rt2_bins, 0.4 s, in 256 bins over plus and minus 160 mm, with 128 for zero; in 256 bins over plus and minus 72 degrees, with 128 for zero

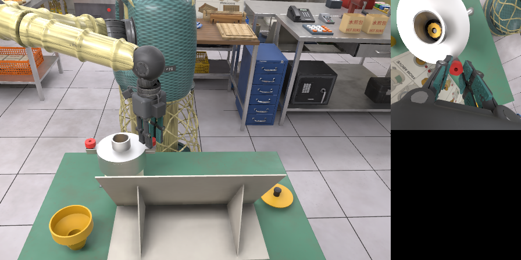R 694 -194 193, 0 0 -100, -45 89 0, 27. Camera 1412 -339 728, -76 30 -57, 34 94 5

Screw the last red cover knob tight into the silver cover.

0 127 128 125 127 128 70 254
